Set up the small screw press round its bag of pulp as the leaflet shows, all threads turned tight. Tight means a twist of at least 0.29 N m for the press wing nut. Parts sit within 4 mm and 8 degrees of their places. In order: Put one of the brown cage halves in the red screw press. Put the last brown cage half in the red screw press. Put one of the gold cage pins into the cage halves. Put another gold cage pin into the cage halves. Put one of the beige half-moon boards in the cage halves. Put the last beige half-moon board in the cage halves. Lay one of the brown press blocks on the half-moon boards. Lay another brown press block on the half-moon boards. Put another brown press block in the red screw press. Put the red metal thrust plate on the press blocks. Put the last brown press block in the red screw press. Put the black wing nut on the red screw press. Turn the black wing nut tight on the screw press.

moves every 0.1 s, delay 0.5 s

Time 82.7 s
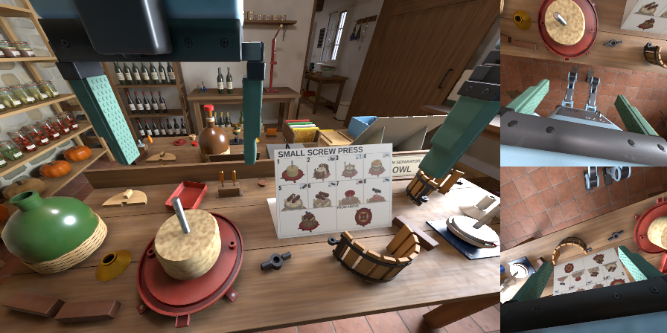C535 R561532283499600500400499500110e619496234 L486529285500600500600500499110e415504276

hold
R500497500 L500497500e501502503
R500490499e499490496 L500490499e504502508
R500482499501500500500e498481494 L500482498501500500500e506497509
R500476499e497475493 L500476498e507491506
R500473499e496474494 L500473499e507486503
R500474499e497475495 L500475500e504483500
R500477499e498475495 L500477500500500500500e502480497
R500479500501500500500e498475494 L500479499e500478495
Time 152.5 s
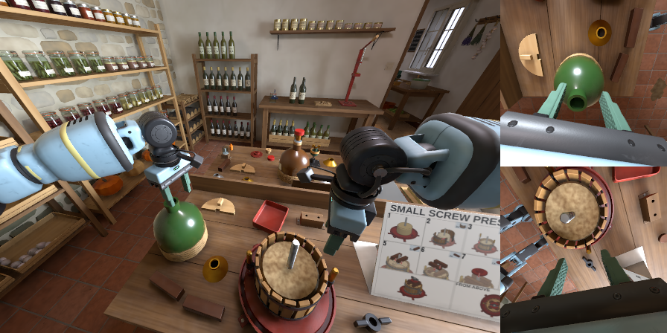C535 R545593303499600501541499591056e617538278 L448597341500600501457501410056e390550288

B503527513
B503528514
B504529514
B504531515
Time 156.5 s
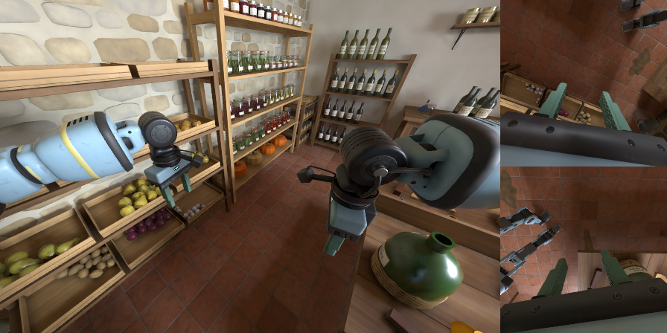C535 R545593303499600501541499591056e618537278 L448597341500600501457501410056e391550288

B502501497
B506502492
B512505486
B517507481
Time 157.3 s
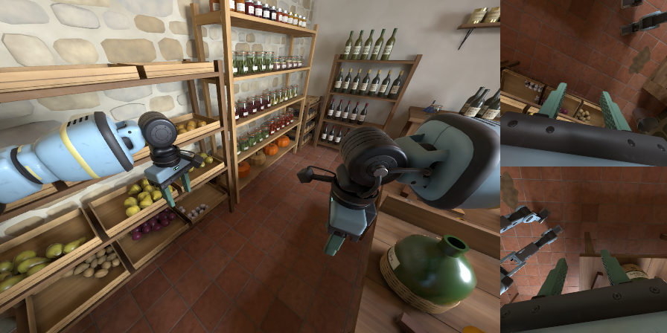C535 R545593303499600501541499591056e618538278 L448597342500600501457501410056e392550291

B539514454
B543515449
B548516445
B551517440
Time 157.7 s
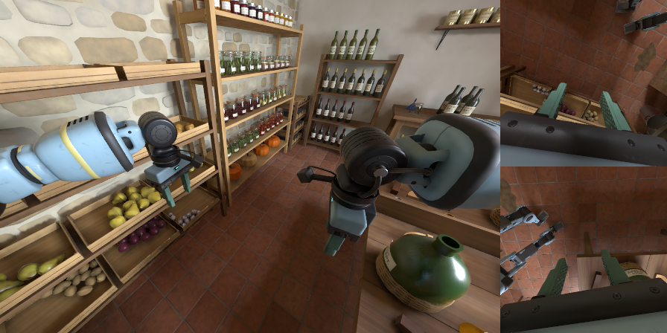C535 R545593303499600501541499591056e619538278 L448597341500600501457501410056e392550292

B554518436
B557519433
B560520430
B563521427
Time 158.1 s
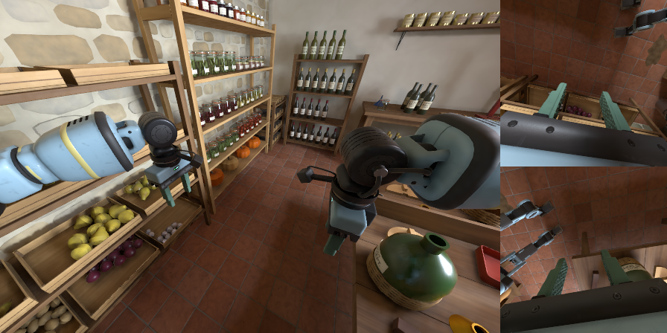C535 R545593303499600501541499591056e619538278 L448597342500600501457501410056e393550294

B565521424
B567521422
B569521420
B570522419
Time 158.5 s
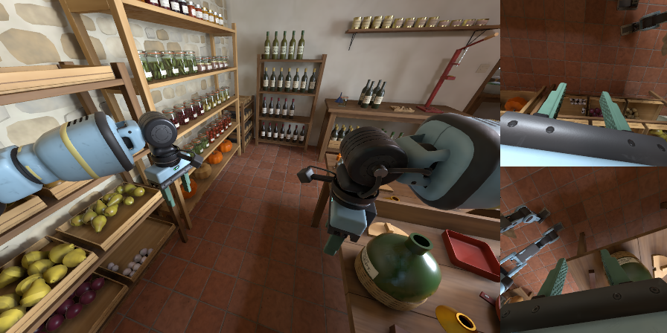C535 R545593303499600501541499591056e619538278 L448597342500600501457501410056e393550295

B570522418
B570522417
B571522417
B571523417
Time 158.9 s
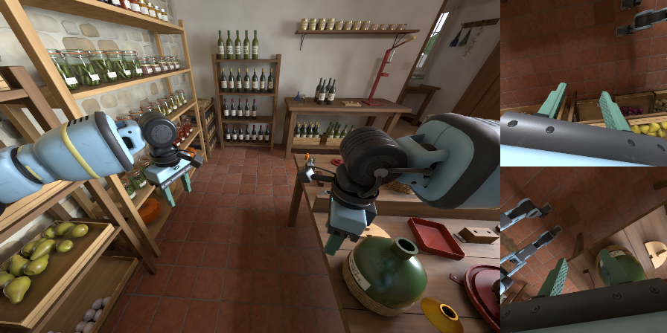C535 R545593303499600501541499591056e620538278 L448597341500600501457501410056e393550296

B570522418
B569522419
B568522421
B566521423
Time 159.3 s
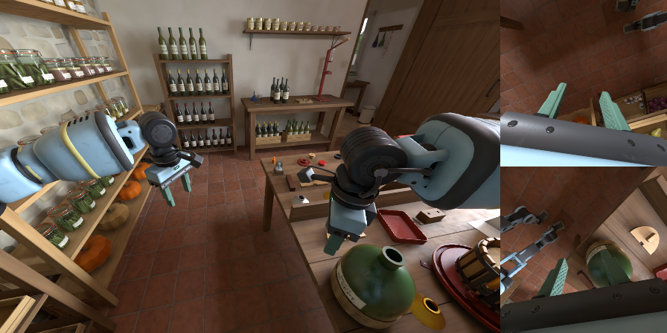C535 R545593303499600501541499591056e620538278 L448597341500600501457501410056e393550296

B564520425
B562520427
B560520430
B556519434
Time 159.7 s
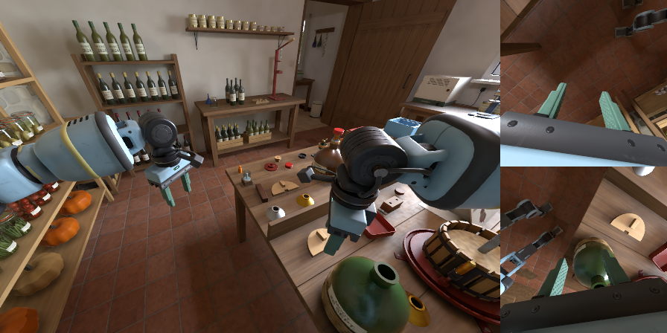C535 R545593303499600501541499591056e619537278 L448597341500600500457500410056e393550295

B553518438
B550517441
B546516446
B542514451
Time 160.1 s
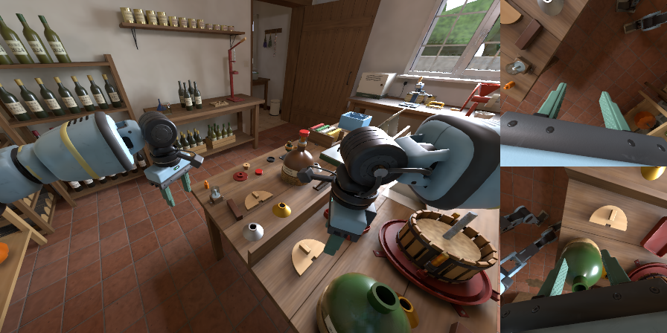C535 R545593303499600501541499591056e619537278 L448597341500600500457500410056e393550294

B538513455
B533512460
B529511465
B525509471
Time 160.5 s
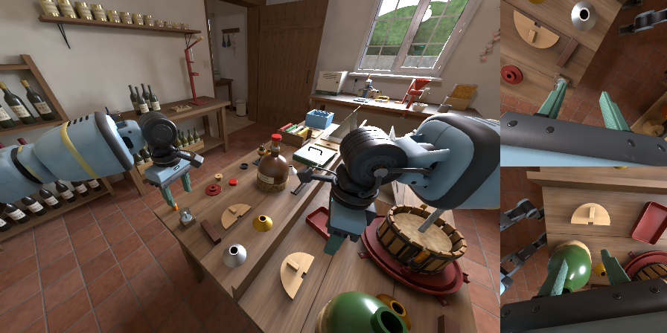C535 R545593303499600501541499591056e619537278 L448597341500600500457500410056e393550293

B520508476
B515506482
B510504488
B505502494
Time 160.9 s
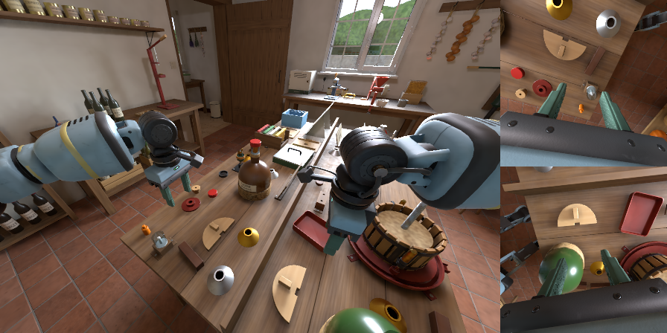C535 R545593303499600501541500591056e619537277 L448598341500600500457500410056e392550291

hold
hold
hold
hold
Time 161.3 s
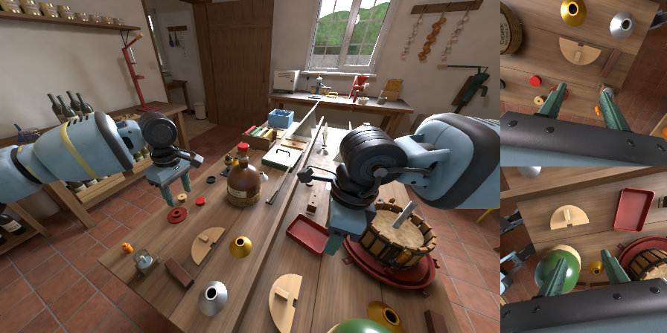C535 R545593303499600501541500591056e619537277 L448598341500600500457500410056e392550289

hold
R497507500500500500497
R492515498
R486526497
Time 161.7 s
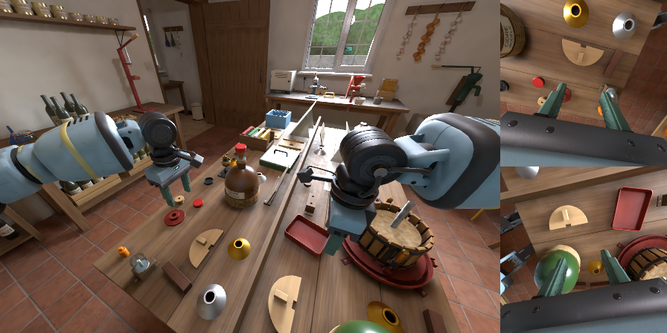C535 R545593303499600501541499591056e618538278 L448597341500600501457501410056e392550288

R481536497500501500500
R478544496
R476546496e478519519
R476546496500501500500e477520518
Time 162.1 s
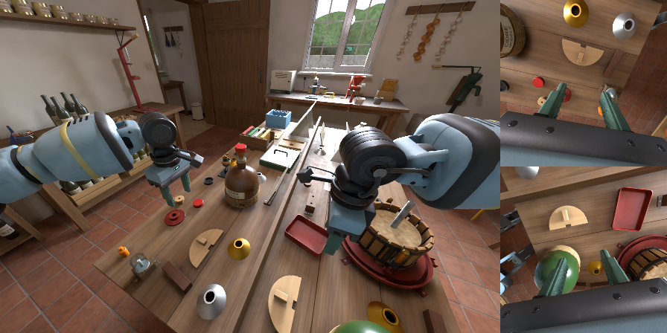C535 R544595303499600501541500591053e617539279 L448597341500600501457501410056e392550288

R476546496e475523517
R477546496e475526515
R480546496500501501500e477527512
R485543497
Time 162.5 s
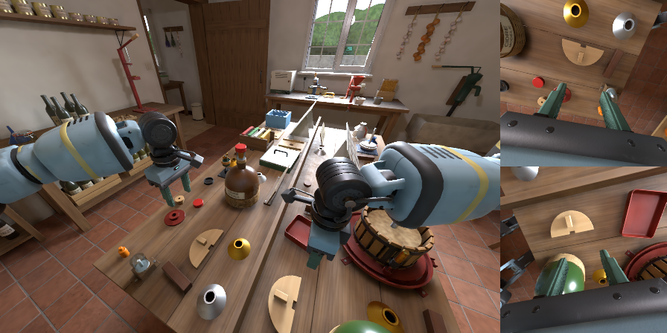C535 R535611302499600500542500591053e609547287 L448597341500600501457501410056e392550288

R491538498
R496528499501500500500
R499518500
R500508500
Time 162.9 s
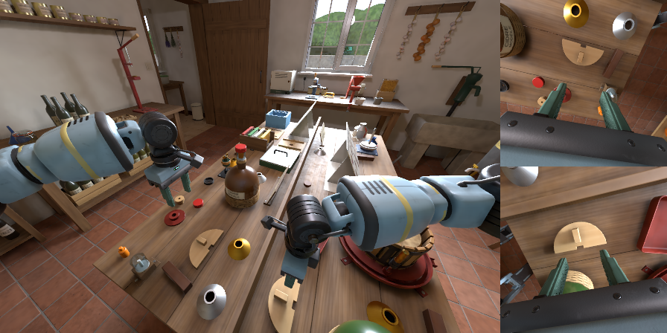C535 R525632300499600500543500590053e598558294 L448598341500600501457501410056e392550288

R500502500
hold
hold
R499504500500501500497
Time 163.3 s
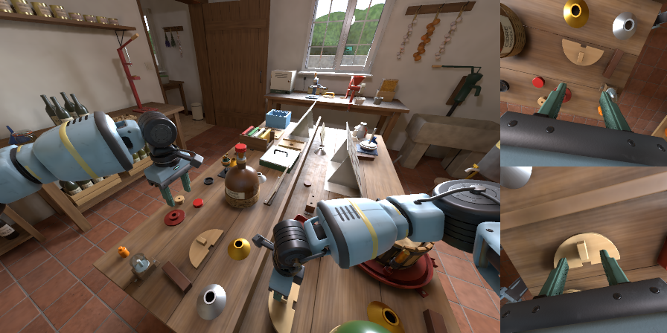C535 R521646299499600500544500590053e594566295 L448597341500600501457501410056e392550288

R498509499
R498516499500501500500
R498520500500501500500
R498520500500501500500
R499518499
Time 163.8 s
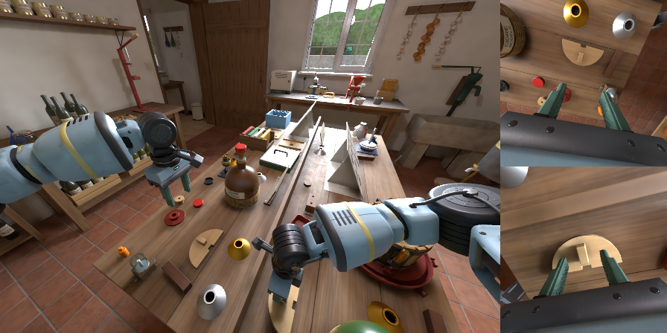C535 R521648299499600500544500590053e594566295 L448597341500600501457501410056e392550288

R500513500e497505500
R500508500
hold
R500502500
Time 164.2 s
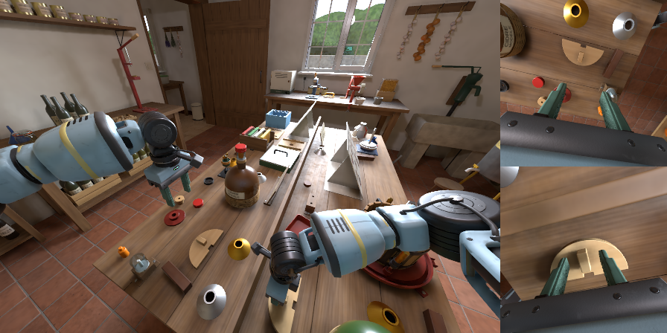C535 R520656299499600500546500589050e592571295 L448597341500600501457501410056e392550288

R500500500500500500460
R500500500500500500460
R500500500500500500460
R500500500500500500471
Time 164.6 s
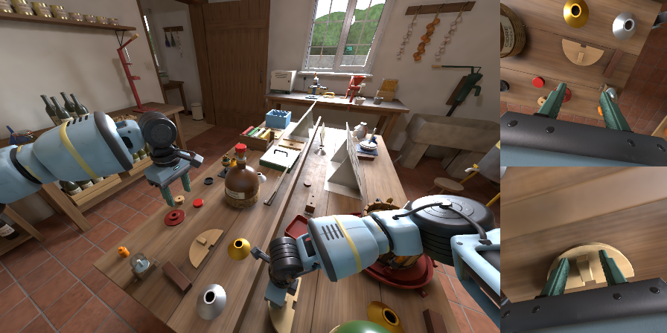C535 R520660299499600500546500589050e591573295 L448597341500600501457501410056e392550288

hold
hold
hold
hold
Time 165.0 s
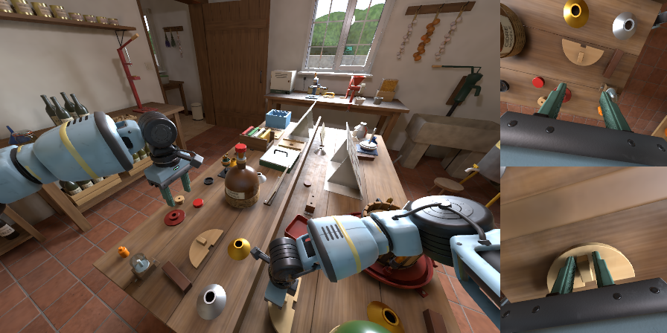C535 R520660299499600500546500589018e591573295 L448597341500600501457501410056e392550288

R500494500 L501507501500500500497
R500487500500501500500 L501517501
R501476501500505500500 L502531502500501500500
R503465501500512500500 L503543503
R506457501500522500500e513477498 L504550504500501500500
R508454502500531500500e515475497 L504553504
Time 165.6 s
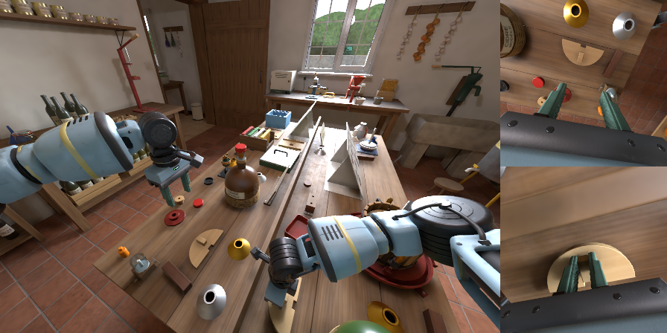C535 R520659299499600500546500589017e591573295 L448598342500600501457501410053e392551288

R509452503500536500500e515476495 L504553504500501500500e507522503
R511453503500538500500e516477493 L503553503e508522502
R516456504500539500500e519478491 L503547503501501500500e508521501
R523463506499539500500e523481487 L501543501e507520500
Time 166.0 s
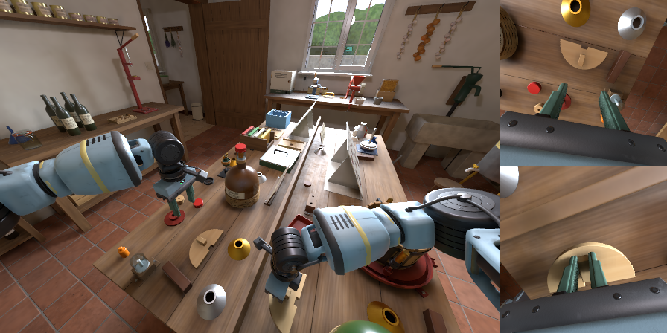C535 R521645299499600501562500579017e595566294 L449616343500600500456500410053e393559289

R532473509499539500500e529486482 L501531501
R540480511500539500500e533490477 L501518501
R545485512500540500500e536493473 L500509500
R546485513500540500500
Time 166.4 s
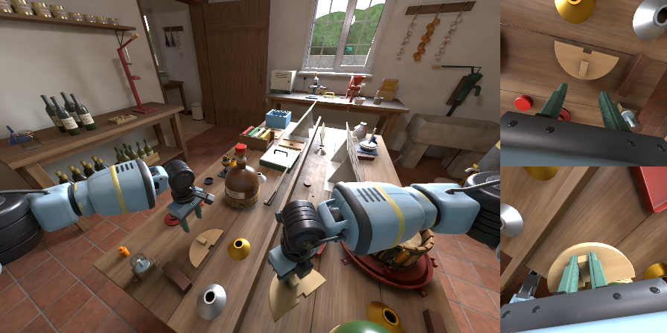C535 R527625301499600501594501534017e603556291 L451638345500600500455500411053e397569291

R547486513500539499500
R547486513500539499500
R546486513500539500500
R547486513500539500500
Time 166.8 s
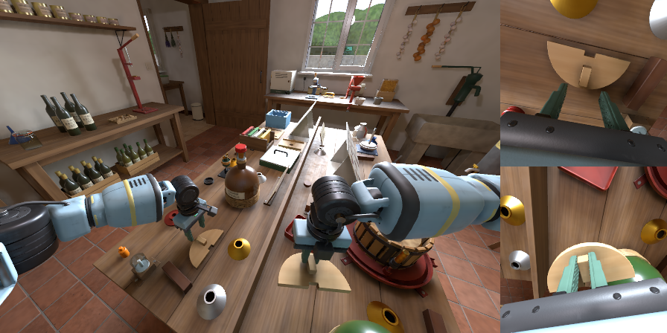C535 R543615305499600501597501475017e617551281 L451648345499600501455500411053e399573291

R547486513500539500500e518496474
R547486512500539499500e515494476
R546486512500539499500
R546486513500539500500
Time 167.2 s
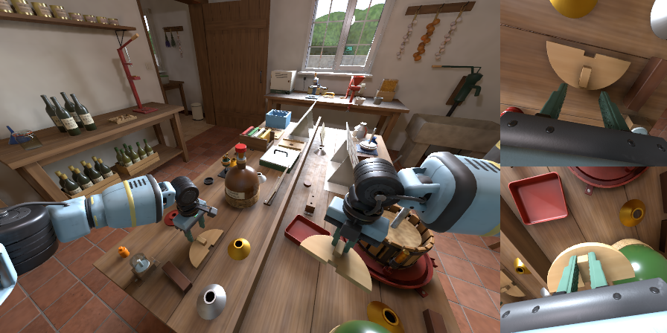C535 R564609311500600501566501425017e629550269 L451648345500600501455501411053e399573291

R544487513501537500500
R541487511501534499500
R531490508500526499500
R520494506500517500500
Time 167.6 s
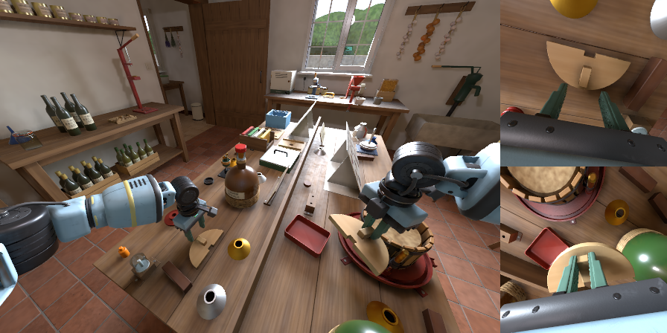C535 R585604316500600501512501401017e636549258 L451648345500600501455501411053e399574291

R509497503500508500500
hold
R500499500500500500500
hold
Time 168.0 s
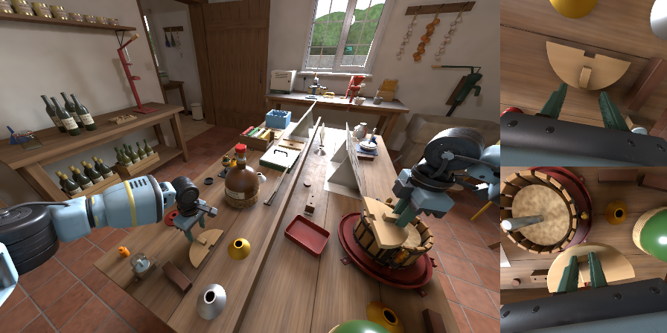C535 R602598321500600501463501407017e639549253 L451648345500600501455501411053e399574291

L500500500500500499497
L500504500
L500509500
L500516500
L500520500500501500500
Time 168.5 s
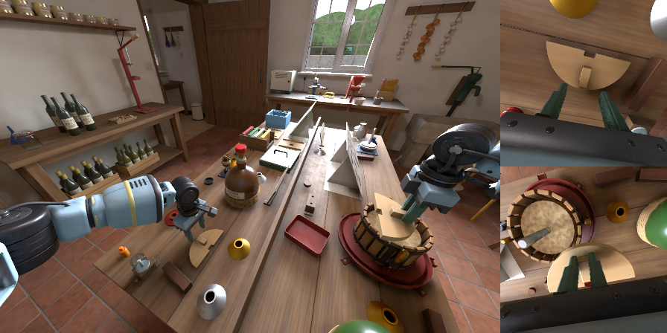C535 R604598322500600500456501410017e639549253 L451648345500600501455501411053e399574291

L500521500
L500518501
L500514500
L500508500
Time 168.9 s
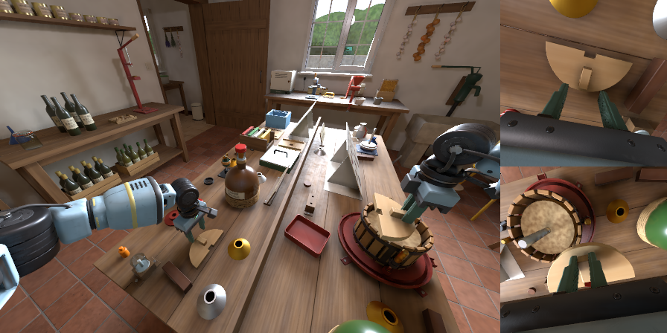C535 R604598322500600500457501410017e639549253 L451652345500600501455501411050e399576291

hold
L500501500
L500500500500500500460
L500500500500500500460
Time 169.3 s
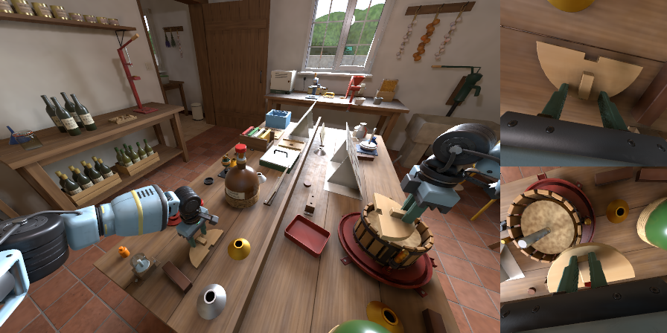C535 R604598322500600500457501410017e639549253 L451660346500600501454501411050e401580290

L500500500500500500460
L500500500500500500469
hold
hold
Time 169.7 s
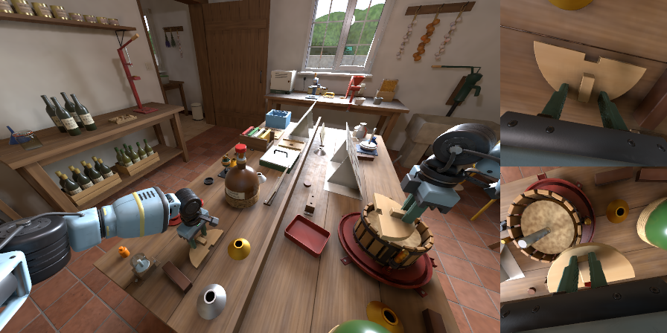C535 R604598322500600500457501410017e639549253 L451661345500600501454501411045e402580290

hold
hold
R506496501 L500495500
R513492502 L499488500500499500500
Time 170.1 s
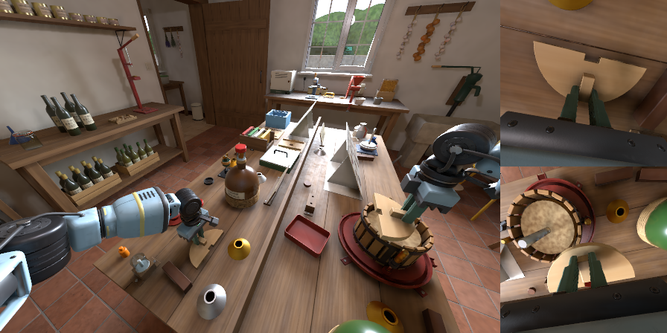C535 R604598322500600500457501410017e639549253 L451661345500600501454501411017e402580290

R524485503 L498477501500497500500
R534479504 L497468502500493500500
R541478505 L495459504500486500500e490478501
R545481506e501494496 L492455505500480500500e490476501
R547487507e500495497 L489451507500475500500e490477499
R547494507e500497500 L488450508500473500500e492478499
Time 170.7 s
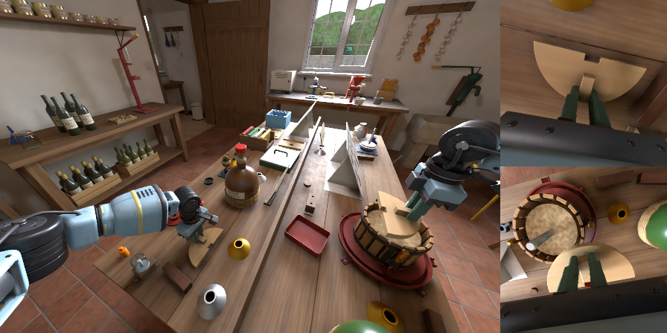C535 R610594322500600500457500410017e639549251 L450656345500600501456501410017e400578290

R543507506 L484455510499472500500e494480499
R536517505 L479462513499472500500e495482499
R525531504 L471469519500472500500
R515542502 L464478522500472500500
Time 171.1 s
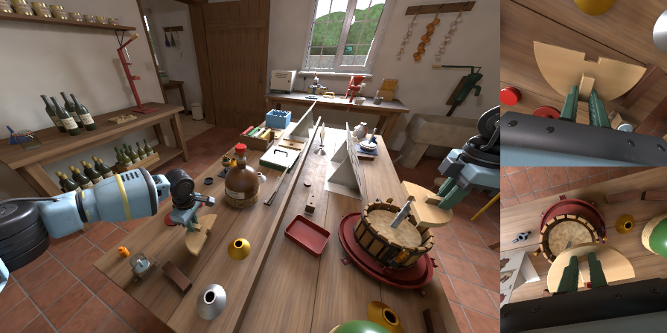C535 R629586325499600501457500410017e640546249 L447636347500600501483501402017e396568290

R506545502501500500500 L462483524500473500500
R500543504 L465486523500476500500
R493536506 L474490517501482501500
R487527507 L483494511501489501500
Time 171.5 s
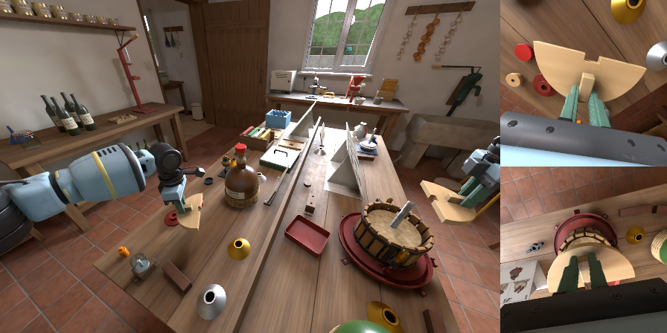C535 R644593327500600501457500410017e640548250 L438619353500600501525501403017e393560289

R487517506 L492497505500495500500
R491509504
R495503502 L500500500
hold
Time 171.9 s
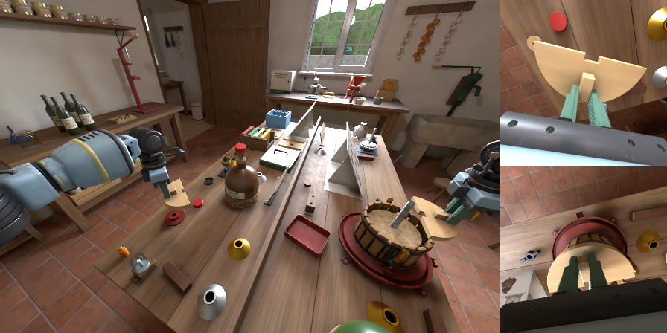C535 R645612329500600501456501410017e640553251 L423613362500600500557500418017e394558290

hold
R498500501500500501500
R496501501
R494504502
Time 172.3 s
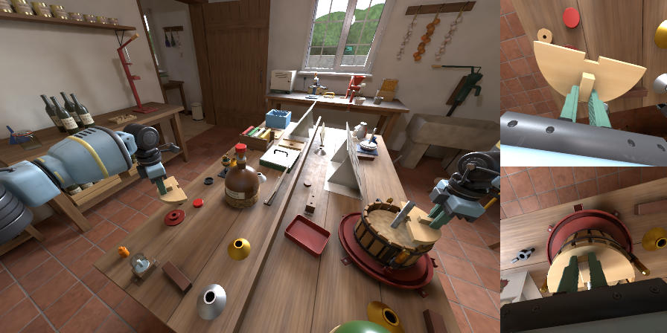C535 R641617331500600501456501410017e639555253 L421612364500600500561500421017e395558290

R494507502499500501500
R495511501
R497514501
R499515500
R500512500
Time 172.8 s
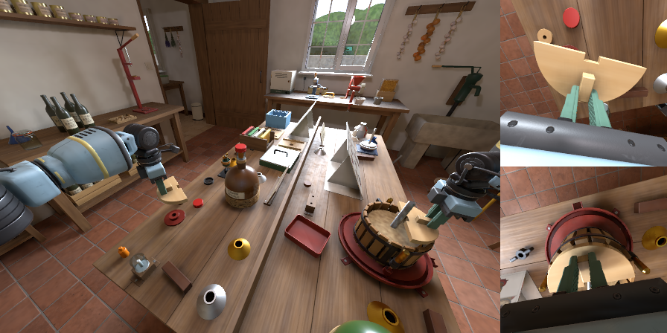C535 R640617331499600501456501410017e639555254 L421612364500600500561500420017e395558290

R501509500
R500505500500500500515
R500503500
hold
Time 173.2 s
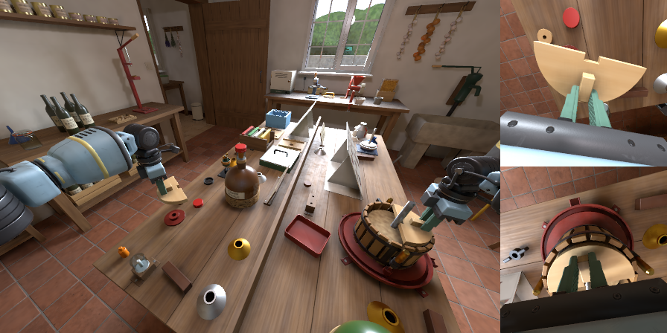C535 R638623332498600500456499410017e638557255 L421612364500600500561500420017e395558290

hold
hold
hold
R500493500 L501498491
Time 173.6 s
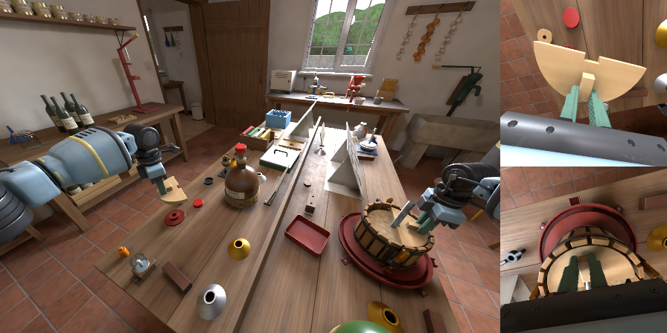C535 R638626332498600500456499410028e638558256 L421612364500600500561500420017e395558291

R500485500e501493497 L503497481
R499474499e502489496 L504494467e473495481
R498464499500498500530e502488496 L506492454e467494474
R495456499501492500500e501487496 L507491448e467495472
R492454498500485500500 L507492450e472497473
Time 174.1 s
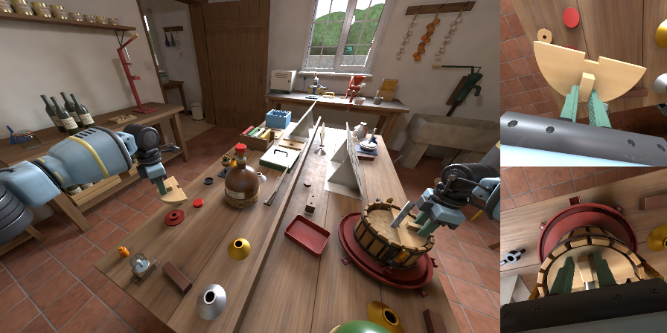C535 R638625332498600500456499410032e638557256 L421612362500600500561500420017e394558290

R488452498500478500500 L505493462e480498480
R483451497500473500500 L503495475e488499487
R477456496500471500500 L502498488e495499495
R470461495500471500500 L501498497
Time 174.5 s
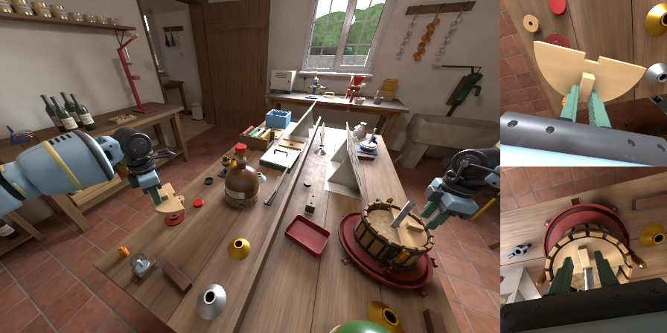C535 R637611332498600501461500408050e638553254 L424609345500600501561501420017e381556280

R461473492499471500500 L500501499
R454479491500470500500
R450484490500470500500
R449485490500471500500e494489508
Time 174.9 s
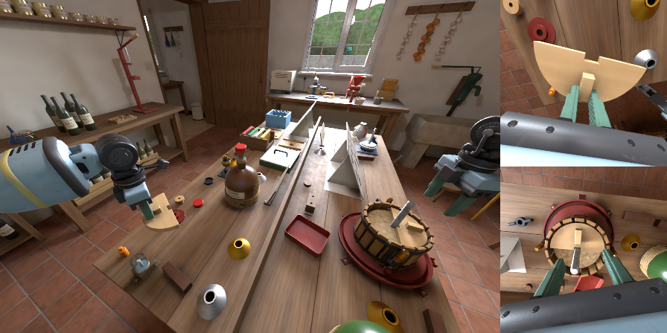C535 R630590330498600501498501400062e638547253 L425607333500600501561501420017e375555274

R449485490500471500500
R449485490500471501500
R449486490499471501500
R449485490500471500500
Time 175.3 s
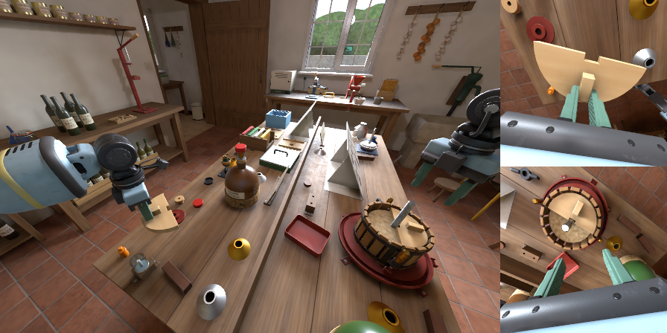C535 R611580326499600501542501409062e637544255 L425607332500600500561500420017e375555274

R449485490500471500500
R449485490500471500500e481486521
R449485490500471500500e478485520
R449485490500471500500e474484522
